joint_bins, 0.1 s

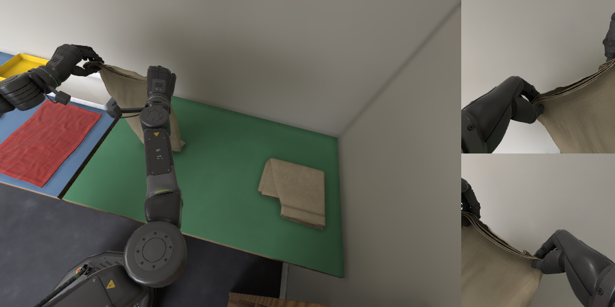R joints 88 28 -90 69 2 -9 96, 727 -42 417, 61 49 -63, 60 23 77, 0, tips 13 37 126, 17 52 126, 5 51 126, -13 47 122, -27 49 109. L joints 68 33 -60 95 -4 -58 71, 684 153 418, 77 -2 -64, -64 -6 -77, 1, tips 16 -42 122, 21 -58 126, 3 -57 125, -13 -51 121, -28 -53 109. Torso joints 378. Base. Camera 303 -453 885, 52 15 -84, 43 -89 11

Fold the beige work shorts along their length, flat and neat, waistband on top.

120 133 134 138 110 123 138 0 128 128 128 128 128 128 128 128 128 128 128 128 128 128 128 122 130 126 135 119 125 134 0 128 128 128 128 128 128 128 128 128 128 128 128 128 128 128 127 128 128 128
